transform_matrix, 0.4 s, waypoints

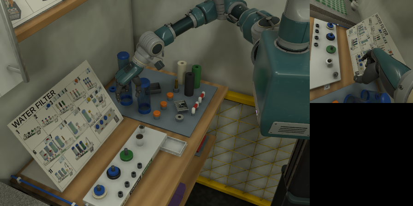R 513 -243 189, 3 0 -100, 84 55 2, 38, tips 15 10 125, 15 83 125, 6 43 74, -10 40 66, -21 39 60. Base. Camera 282 708 962, 10 -76 -64, -99 -12 -2
matrix: -0.547 0.837 0.029 0.513 0.837 0.547 -0.002 -0.243 -0.018 0.024 -1.000 0.189; gripper: 0.038; thumb: 0.015 0.010 0.125; index: 0.015 0.083 0.125; middle: 0.006 0.043 0.074; ring: -0.010 0.040 0.066; little: -0.021 0.039 0.060
base: 0.000 0.000 0.000

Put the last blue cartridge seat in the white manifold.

matrix: -0.580 0.799 0.159 0.559 0.783 0.601 -0.160 -0.382 -0.223 0.032 -0.974 0.212; gripper: 0.039; middle: 0.006 0.044 0.073
